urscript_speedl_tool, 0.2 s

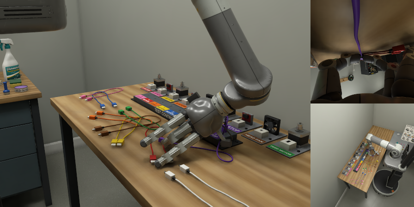R 30 367 770, -74 64 21, -38 -15 -91, 6, tips 0 -17 158, 30 119 162, 0 12 159, -30 108 170. Base. Camera 378, 0 31 95, 100 1 0

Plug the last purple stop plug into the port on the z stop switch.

speedl(in_tool([-0.039, 0.007, -0.031, 0.00, 0.00, 0.00]), a=5)
rq_move(255)
set_thumb([0.000, 0.000, 0.000])
set_index([0.000, -0.011, 0.009])
set_middle([0.000, 0.000, 0.000])
set_ring([0.000, -0.006, 0.006])
set_base([0.000, 0.000, 0.00])
